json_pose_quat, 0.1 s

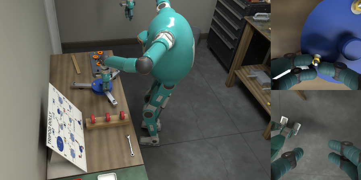R 307 -310 210, 0 0 -100, 47 -88 0, 40, tips 0 -29 145, 12 28 146, -12 28 146. L 349 407 35, -1 -1 -100, 19 -98 1, 3, tips 0 11 130, 12 -13 130, -12 -5 130. Base. Camera 46 1694 1187, 6 -75 -66, -99 -13 5
{"right": {"position": [0.307, -0.310, 0.210], "rotation": [0.002, -0.970, -0.242, -0.001], "gripper": 0.040, "thumb": [0.000, -0.029, 0.145], "index": [0.012, 0.028, 0.146], "middle": [-0.012, 0.028, 0.146]}, "left": {"position": [0.349, 0.407, 0.035], "rotation": [0.003, 0.996, 0.094, -0.005], "gripper": 0.003, "thumb": [0.000, 0.011, 0.130], "index": [0.012, -0.013, 0.130], "middle": [-0.012, -0.005, 0.130]}, "base": [0.000, 0.000, 0.000]}

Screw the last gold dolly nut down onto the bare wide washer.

{"right": {"gripper": 0.039, "index": [0.012, 0.027, 0.146]}, "left": {"position": [0.349, 0.409, 0.035], "rotation": [0.002, 0.991, -0.131, -0.006], "gripper": 0.000, "thumb": [0.000, 0.004, 0.125], "index": [0.012, -0.007, 0.128], "middle": [-0.012, -0.003, 0.128]}}
